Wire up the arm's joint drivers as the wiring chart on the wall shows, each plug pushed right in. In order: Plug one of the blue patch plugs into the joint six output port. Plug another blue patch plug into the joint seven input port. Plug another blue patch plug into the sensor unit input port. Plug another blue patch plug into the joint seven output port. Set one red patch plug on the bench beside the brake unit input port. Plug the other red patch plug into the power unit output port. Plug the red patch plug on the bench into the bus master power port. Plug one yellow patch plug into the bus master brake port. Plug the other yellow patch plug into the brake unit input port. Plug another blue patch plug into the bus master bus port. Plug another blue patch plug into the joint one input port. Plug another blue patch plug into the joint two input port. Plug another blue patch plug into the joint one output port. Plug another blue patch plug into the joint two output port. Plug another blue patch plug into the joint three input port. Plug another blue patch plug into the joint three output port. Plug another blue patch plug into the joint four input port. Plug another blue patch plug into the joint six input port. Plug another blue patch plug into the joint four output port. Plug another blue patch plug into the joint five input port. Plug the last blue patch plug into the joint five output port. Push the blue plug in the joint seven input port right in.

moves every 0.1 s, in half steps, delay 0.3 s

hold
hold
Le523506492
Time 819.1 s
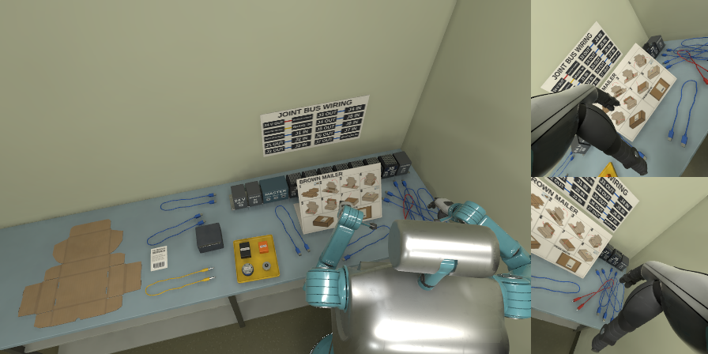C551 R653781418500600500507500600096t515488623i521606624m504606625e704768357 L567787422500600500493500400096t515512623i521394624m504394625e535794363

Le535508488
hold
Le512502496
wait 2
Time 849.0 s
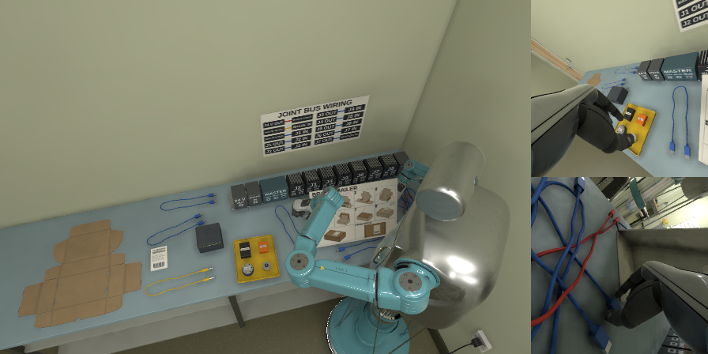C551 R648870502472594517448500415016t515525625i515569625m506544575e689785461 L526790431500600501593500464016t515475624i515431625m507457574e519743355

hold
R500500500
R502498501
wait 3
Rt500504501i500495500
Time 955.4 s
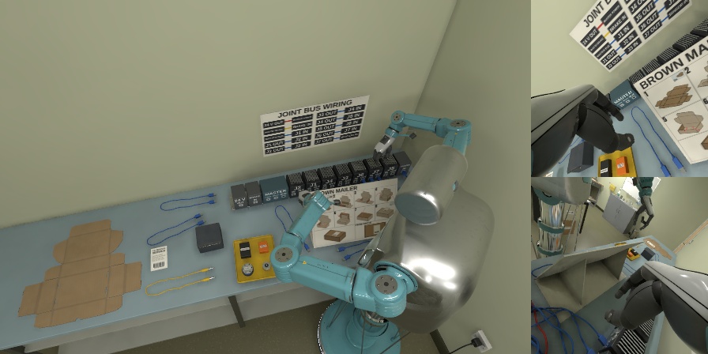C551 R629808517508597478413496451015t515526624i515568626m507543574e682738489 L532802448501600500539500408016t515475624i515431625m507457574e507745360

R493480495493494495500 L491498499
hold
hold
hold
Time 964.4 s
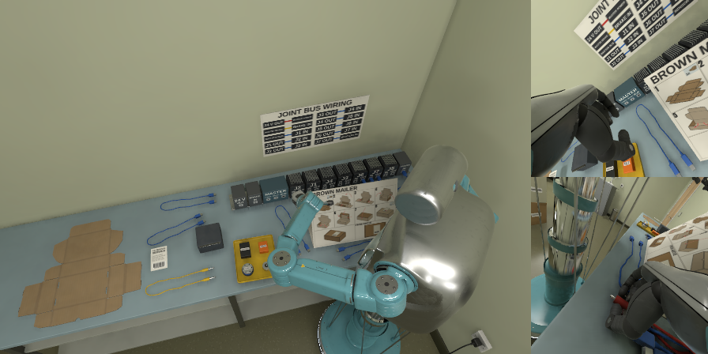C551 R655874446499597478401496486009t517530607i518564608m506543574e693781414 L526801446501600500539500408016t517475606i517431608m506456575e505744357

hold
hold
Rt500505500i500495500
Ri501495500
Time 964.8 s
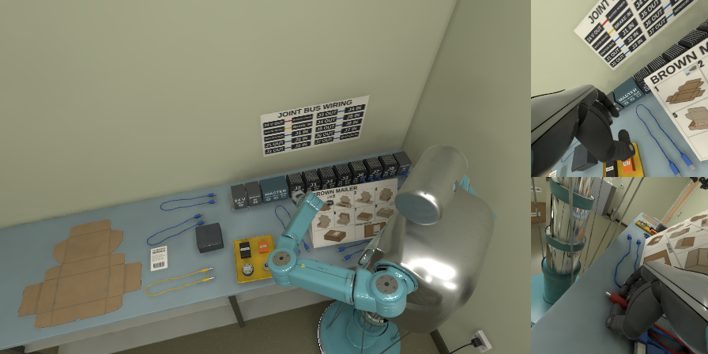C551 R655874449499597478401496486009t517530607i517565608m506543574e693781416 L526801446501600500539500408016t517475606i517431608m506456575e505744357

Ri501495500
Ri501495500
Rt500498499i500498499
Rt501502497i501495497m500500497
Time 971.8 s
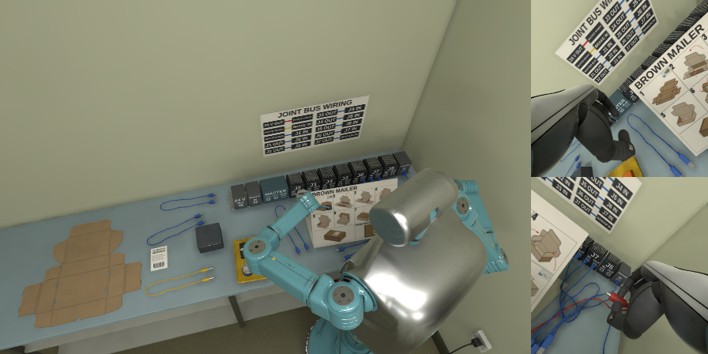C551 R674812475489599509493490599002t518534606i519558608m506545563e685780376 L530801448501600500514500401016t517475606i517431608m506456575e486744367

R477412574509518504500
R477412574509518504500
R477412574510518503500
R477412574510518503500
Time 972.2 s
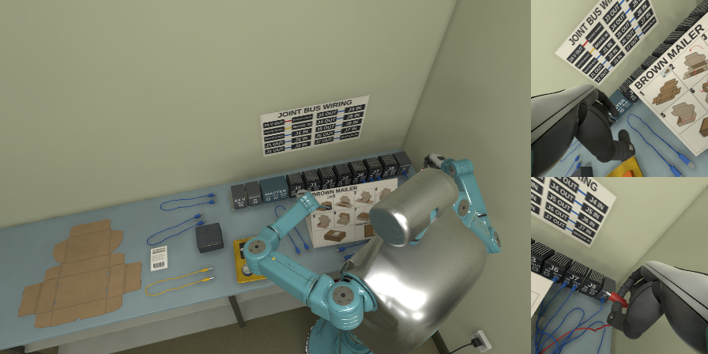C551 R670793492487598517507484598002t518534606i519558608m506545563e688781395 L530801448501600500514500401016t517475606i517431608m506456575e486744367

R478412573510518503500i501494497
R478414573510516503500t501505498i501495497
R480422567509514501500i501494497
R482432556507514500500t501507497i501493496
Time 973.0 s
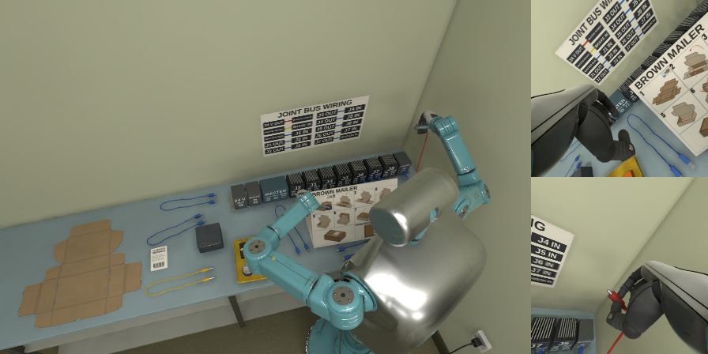C551 R660757522490594532532472591002t519534606i519557608m506545563e689764436 L529801448500600500514500401016t517475606i517431608m506456575e486744367

R500500500t500508497
Rt500509496i502491495
Rt500511495i502490494
Rt500512494
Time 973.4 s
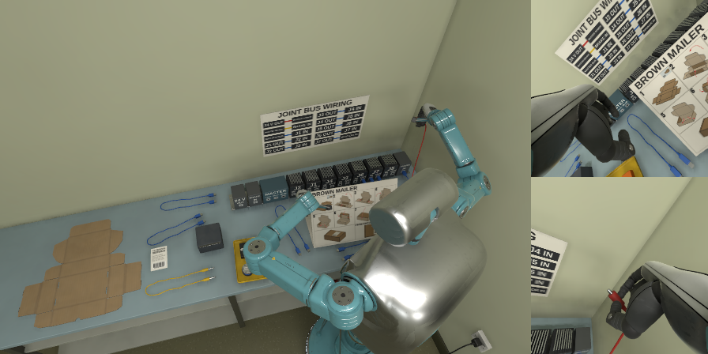C551 R659753526490593535535470589002t519534606i518557608m506545563e689760439 L530801448501600500514500401016t517475606i517431608m506456575e486744367

hold
hold
Ri502489493
hold
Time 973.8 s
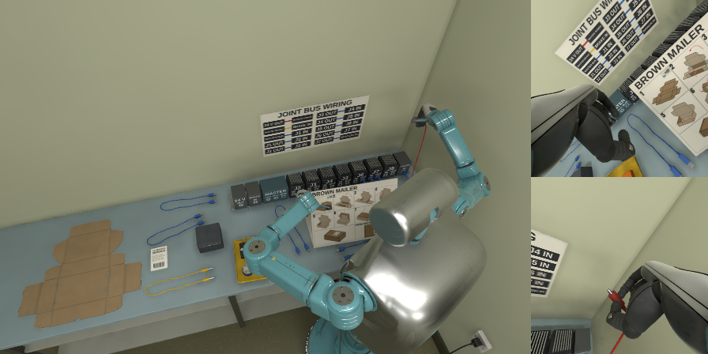C551 R659753526490593535534470589002t519534607i518557608m506545563e689760439 L530801448501600500514500401016t517475606i517431608m506456575e486744367

hold
hold
hold
hold
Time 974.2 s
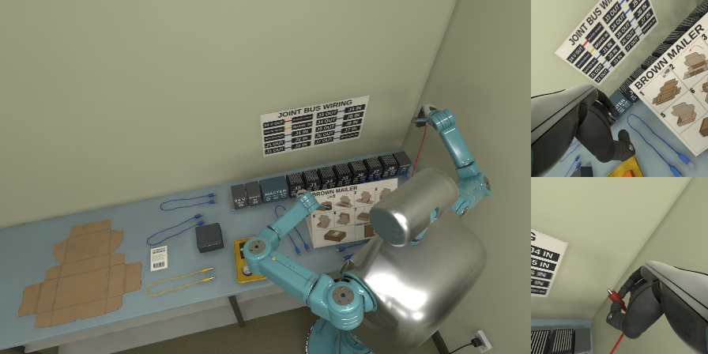C551 R659753526490593535534470589002t519534607i518557608m506545563e689760439 L529801448501600500514500401016t517475606i517431608m506456575e486744367

hold
hold
hold
hold
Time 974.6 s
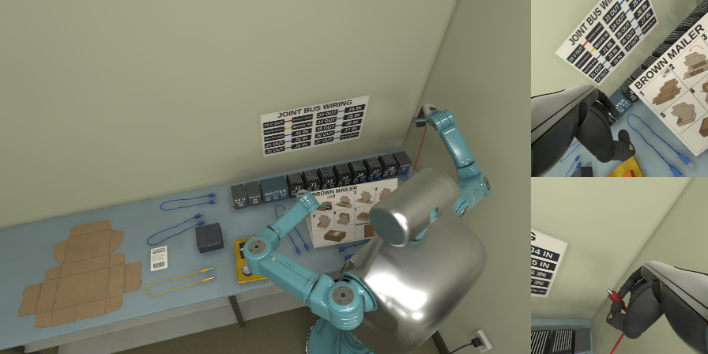C551 R659753526490593535534470589002t519534607i518557608m506545563e689760439 L529801448501600500514500401016t517475606i517431608m506456575e486744367

hold
hold
hold
hold
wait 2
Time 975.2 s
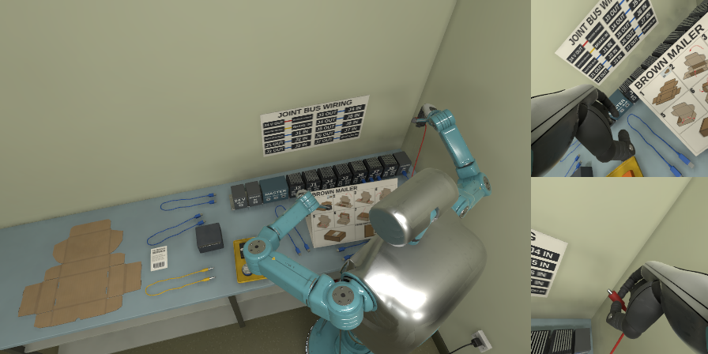C551 R659753526490593535534470589002t519534607i518557608m506545563e689760439 L529801448501600500514500401016t517475606i517431608m506456575e486744367

hold
hold
hold
hold
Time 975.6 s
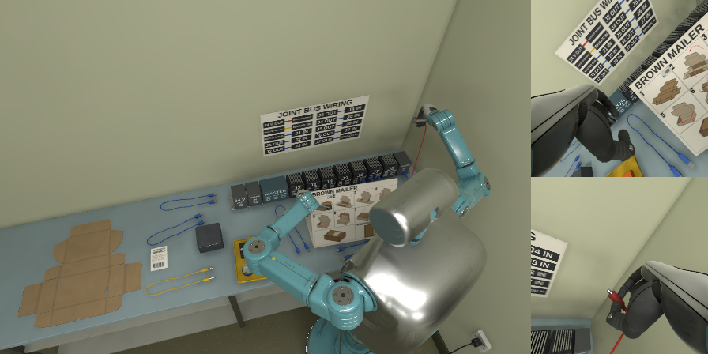C551 R659753526490593535534470589002t519534607i518557608m506545563e689760439 L530801448501600500514500401016t517475606i517431608m506456575e486744367

hold
hold
hold
hold
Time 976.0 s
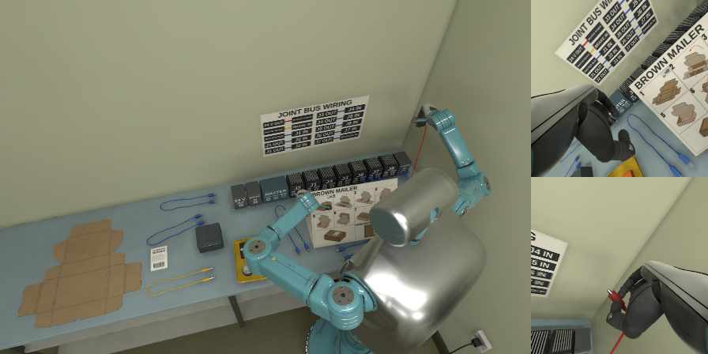C551 R659753526490593535534470589002t519534607i518557608m506545563e689760439 L530801448501600500514500401016t517475606i517431608m506456575e486744367

hold
hold
R500492500498498499500
R500484500495494497500
R500472503492488494500
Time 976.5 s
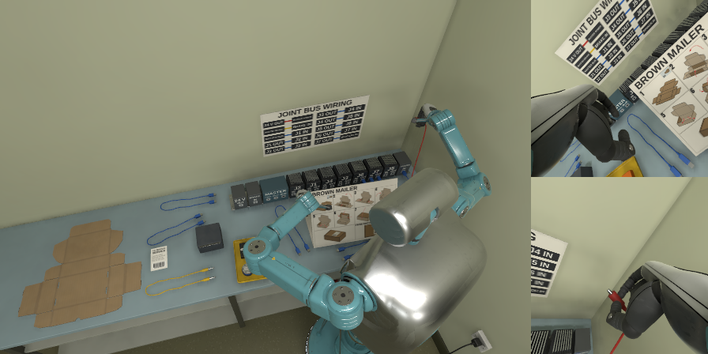C551 R659753526490593535534470589002t519534607i518557608m506545563e689760439 L530801448501600500514500401016t517475606i517431608m506456575e486744367

R500462503491484491500
R500450503489480487500
R500438503489476485500
R500426503488470479500
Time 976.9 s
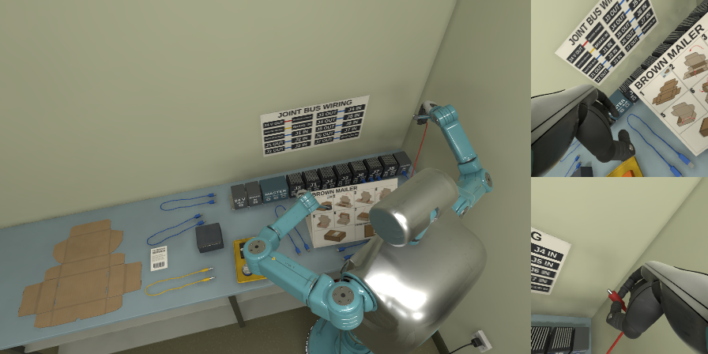C551 R659749526491595531528473592002t519534607i518557608m506545563e689757441 L529801448501600500514500401016t517475606i517431608m506456575e486744367

R499420504487466476500
R499418504488464475500
R500418503490464476500
R500424503492466477500
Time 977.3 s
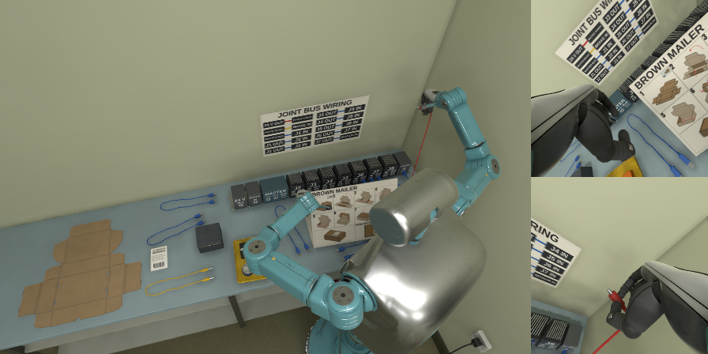C551 R660735526499598521506479598002t519534607i518557608m506545563e691743446 L530801448501600500514500401016t517475606i517431608m506456575e486744367

R499434502496470478500
R499446502498476482500
R500456500499480487500
R500468500500486490500
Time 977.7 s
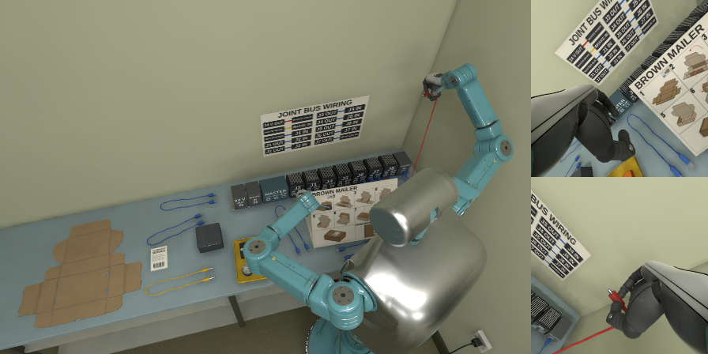C551 R660718527512598516477487597002t519534607i518557608m506545563e691720449 L530801448501600500514500401016t517475606i517431608m506456575e486744367

R500480500500490493500
R500490500
hold
hold
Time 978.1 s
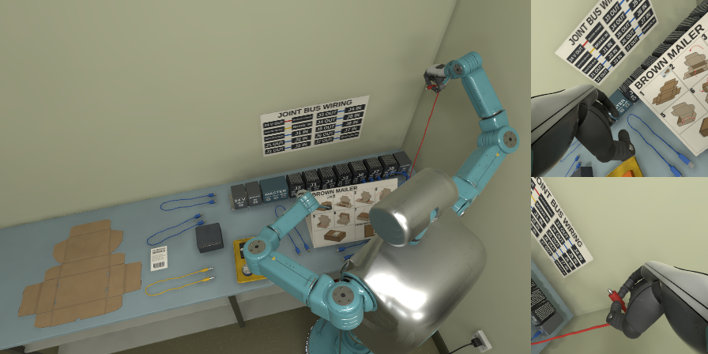C551 R661710527519597517464491593002t519534607i519557608m506545563e690709448 L530801448501600500514500401016t517475606i517431608m506456575e486744367

hold
hold
hold
hold
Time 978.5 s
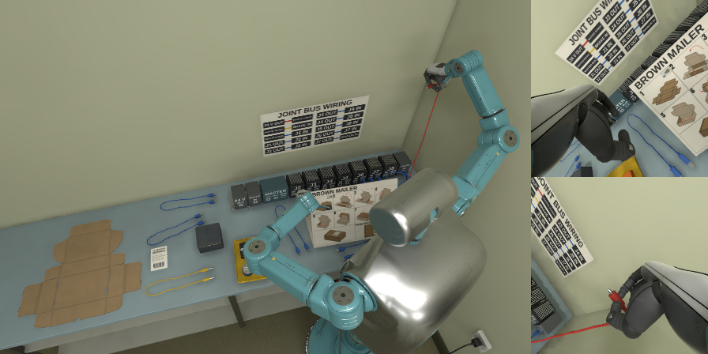C551 R661709527520596517462491592002t519534607i519557608m506545563e689708448 L530801448501600500514500401016t517475606i517431608m506456575e486744367

hold
hold
hold
hold
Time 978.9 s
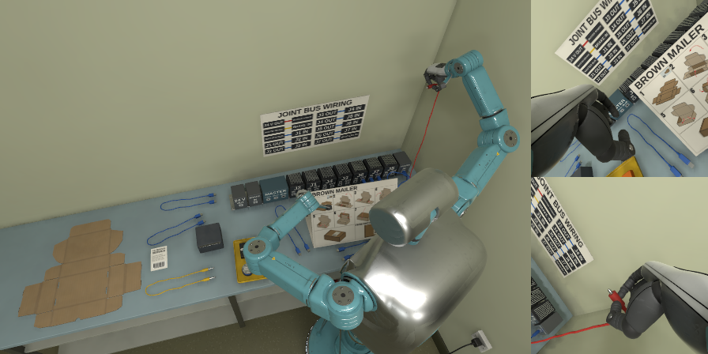C551 R661709527520596517462491592002t519534607i519557608m506545563e690708448 L530801448501600500514500401016t517475606i517431608m506456575e486744367

hold
hold
hold
B494503500
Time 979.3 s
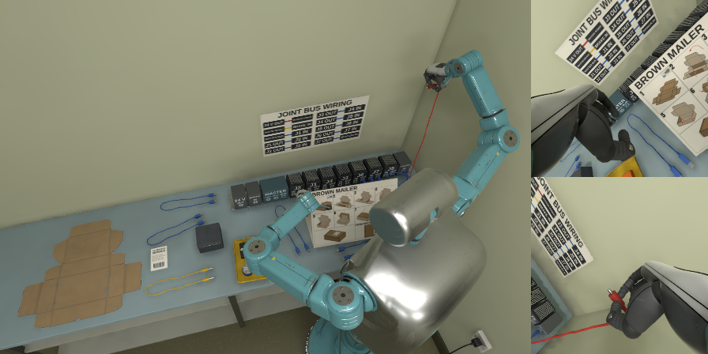C551 R661709527520596517462491592002t519534607i519557608m506545563e690708448 L530801448501600500514500401016t517475606i517431608m506456575e486744367

B483509500
Rt499512494 B471516500
R502492487501500498500 B461521500
B453525500
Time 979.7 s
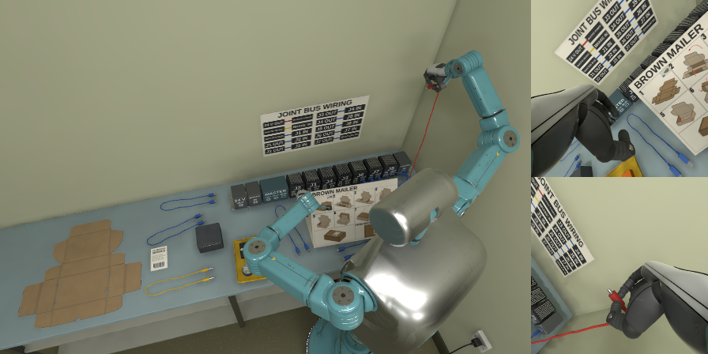C551 R661710526520597517462491592002t519534607i519557608m506545563e690708447 L530801447501600499514499401016t517475606i517431608m506456575e486744366

B449528500
B447529501
B448528501
B453526500
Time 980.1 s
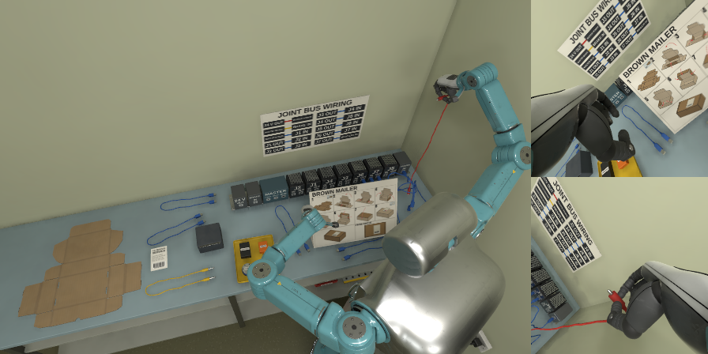C551 R665709505520596517462491592002t518534607i518557608m506545563e693708429 L534801425501600500514500401016t517475606i517431608m506456575e490744348

B460522500
B468517500
B479511500
B491505500
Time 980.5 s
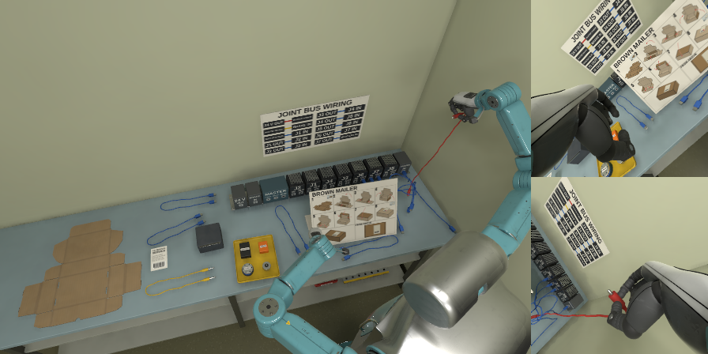C551 R669709479520596518462491592002t518534607i518557608m506545563e698708403 L538800399500600500514500401016t517475606i517431608m506456575e494744322

hold
hold
hold
hold
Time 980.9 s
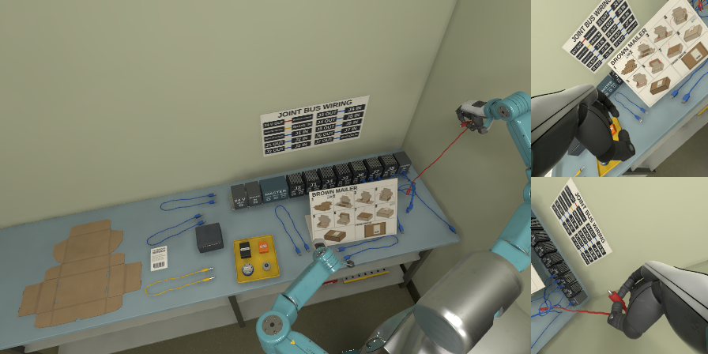C551 R671709470520596518462491592002t517534606i518557608m506545563e700708392 L540800391500600500514500401016t517475606i517431608m506456575e496744310

hold
hold
hold
hold
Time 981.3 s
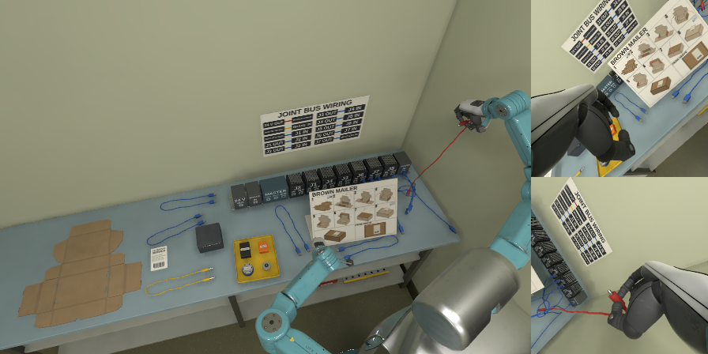C551 R671709471520596517462491592002t517534606i519557608m506545563e700708392 L540801392501600500514500401016t517475606i517431608m506456575e496744311

hold
hold
hold
hold
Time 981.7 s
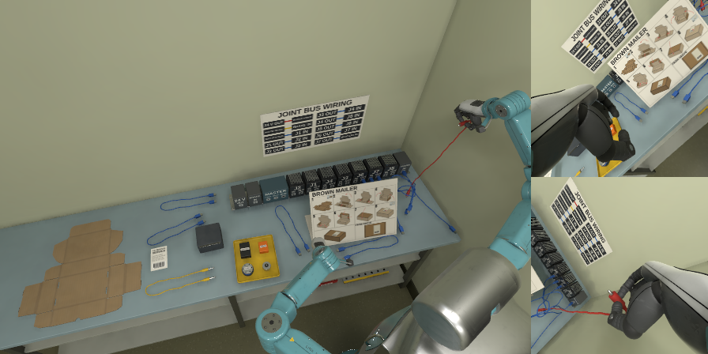C551 R671709471520596517462491592002t517534607i519557608m506545563e700708392 L540801392501600500514500401016t517475606i517431608m506456575e496744311

hold
hold
hold
hold
hold
